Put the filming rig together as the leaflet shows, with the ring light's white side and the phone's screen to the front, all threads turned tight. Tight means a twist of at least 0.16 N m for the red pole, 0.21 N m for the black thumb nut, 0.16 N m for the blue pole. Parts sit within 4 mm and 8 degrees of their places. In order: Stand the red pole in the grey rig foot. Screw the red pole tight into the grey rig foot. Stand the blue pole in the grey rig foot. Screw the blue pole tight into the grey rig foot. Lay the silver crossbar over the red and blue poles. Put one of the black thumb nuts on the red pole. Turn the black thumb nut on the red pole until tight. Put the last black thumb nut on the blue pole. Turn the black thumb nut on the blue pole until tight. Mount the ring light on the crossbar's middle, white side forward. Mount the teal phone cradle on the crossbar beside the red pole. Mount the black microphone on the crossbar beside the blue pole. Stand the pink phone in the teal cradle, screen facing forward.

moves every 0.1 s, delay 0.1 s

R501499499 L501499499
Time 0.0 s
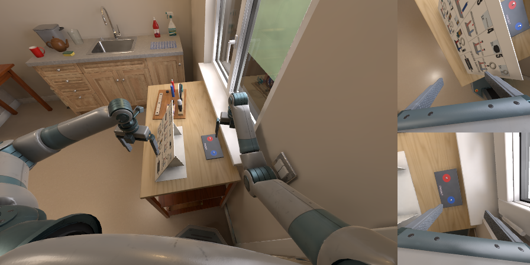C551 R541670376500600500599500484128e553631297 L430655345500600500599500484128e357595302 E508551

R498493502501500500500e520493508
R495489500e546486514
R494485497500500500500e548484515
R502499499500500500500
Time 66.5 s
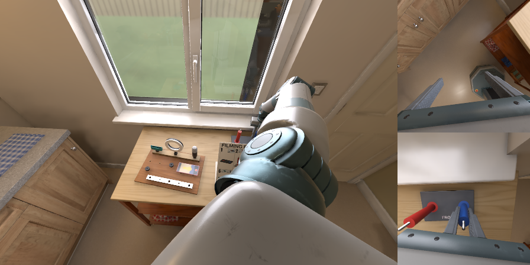C547 R603702425500600500589500454024e587574367 L363657233500600500565500576128e363596148 E449547

R500499498500575500500
R500499498500575500500e494500504
R500499498500576500500
R500499498499577500500
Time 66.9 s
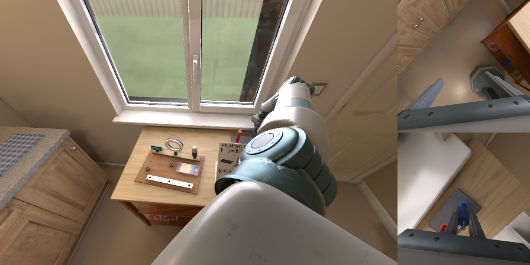C547 R603702425500600500524500403024e586573368 L363657233500600500564500576128e363596148 E449547

R500499498499578500500
R500499498500579500500
R500499498500579500500
R500499498500579500500e494500504
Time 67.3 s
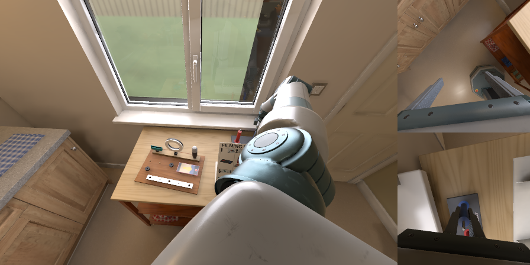C547 R603702425500600500440500420024e586573368 L363657233500600500564500576128e363596148 E449547

R500499498499578500500
R500499498499573500500
R500499498500551500500
R500499498500528500500
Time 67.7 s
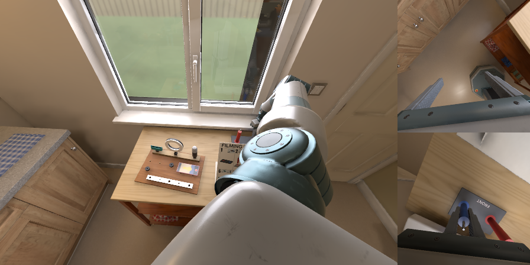C547 R603703425500600500400500494024e584573369 L363657233500600500564500576128e363596148 E449547

hold
hold
hold
R500499499500500500510
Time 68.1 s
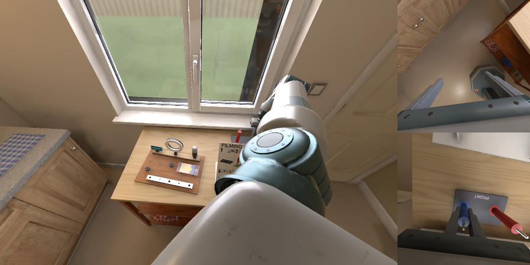C547 R603703425500600500400500509024e584573369 L363657233500600500565500576128e363596148 E449547

R500499499500499500509
R500499499500494500500
R500498499500475500500
R500498499500454500500
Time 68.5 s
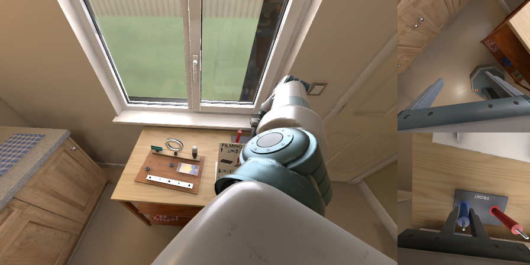C547 R603703425500600500400500506033e584573369 L363657233500600500565500576128e363596148 E449547

R500498499500436500500
R500498498500427500500
R500498499500423500500
R500498499500422500500
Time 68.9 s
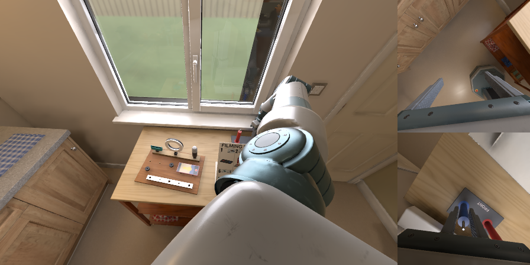C547 R603703425500600500420500440033e586573368 L363657233500600500564500576128e363596148 E449547

R500498499500422501500
R501498499500422500500
R501499498500423500500e500501500
R500499498500424500500
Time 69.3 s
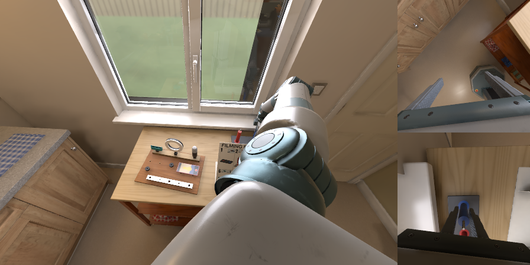C547 R603702425500600500496500400033e587574367 L363657233500600500564500576128e363596148 E449547

R499499499500425500500
R499498499500425500500
R501498499500425500500
R501499498500425500500
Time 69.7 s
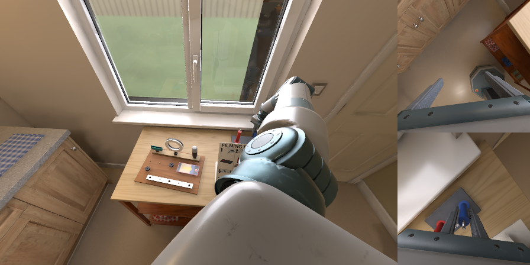C547 R603702425500600500573500431033e588574367 L363657233500600500565500576128e363596148 E449547

R501499499500425500500
R500499499500425500500
R500498499500425500500
R499499499500426500500e499501500
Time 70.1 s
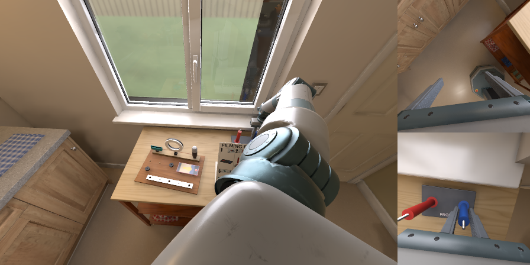C547 R603702425500600500600500510033e589575366 L363657233500600500565500576128e363596148 E449547

R500499499500426500500
R500499499500426500500
R500498499500425500500
R500498498500425500500
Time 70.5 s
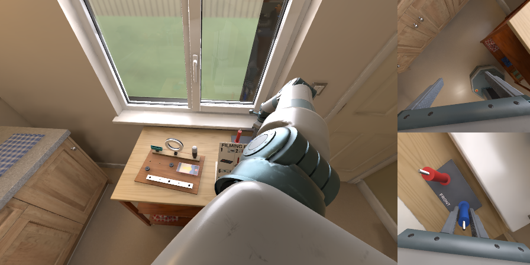C547 R603702425500600500559500581033e589575366 L363656233500600500565500576128e363596148 E449547

R500498498500430500500
R500499498501450500500
R500499499501477501468
R500499499501515500500
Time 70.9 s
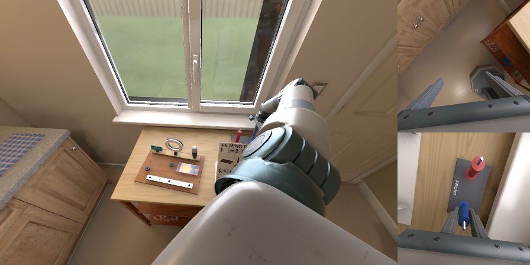C547 R603702425500600500491500600033e590575365 L363656233500600500565500576128e363596148 E449547

R501498499500545500500e495499503
R501499499500565500500
R501499499500573500500
R501499498500575500500
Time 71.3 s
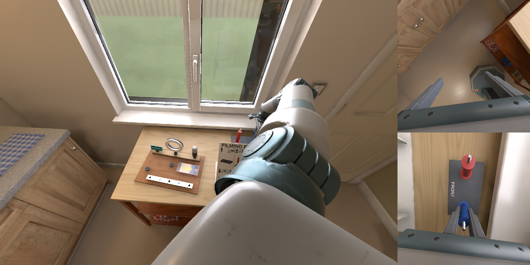C547 R603702425500600500537500593024e589575366 L363657233500600500564500576128e363596148 E449547

R501499498500575500500
R501499498500575500500
R500499498500575500500
R500499497500575500500
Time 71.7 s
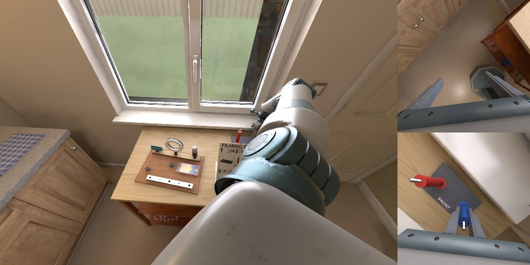C547 R603703425500600500594500534024e589575366 L363657233500600500565500576128e363596148 E449547

R500499497500575500500e495499503
R500499497500575500500
R500499497500574500500
R499499497500574500500
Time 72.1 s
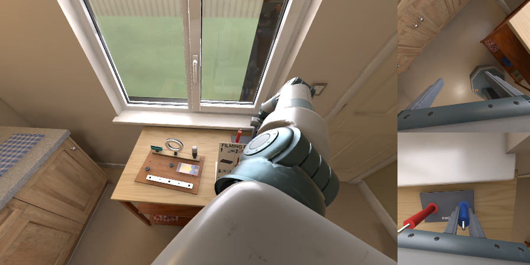C547 R603703425500600500587500451024e587574367 L363657233500600500564500576128e363596148 E449547

R499499497500574500500
R499499497500576500500
R499499498500577500500
R499499498500578500500e494500504
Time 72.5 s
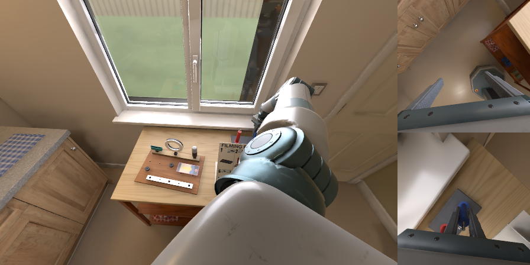C547 R603703425500600500521500402024e587574367 L363657233500600500564500576128e363596148 E449547

R499499498500578500500
R499499498500578500500
R499499499500578500500
R499499499500579500500
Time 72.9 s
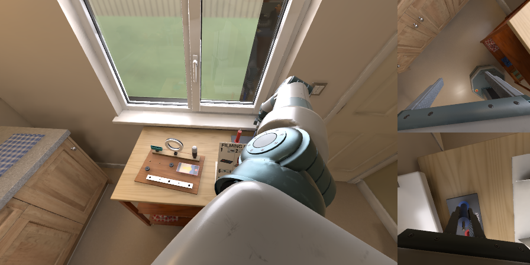C547 R603702425500600500438500422024e586573368 L363656233500600500564500576128e363596148 E449547

R499499499500579500500e494500503
R499499499500568500500
R499499499500544500500
hold
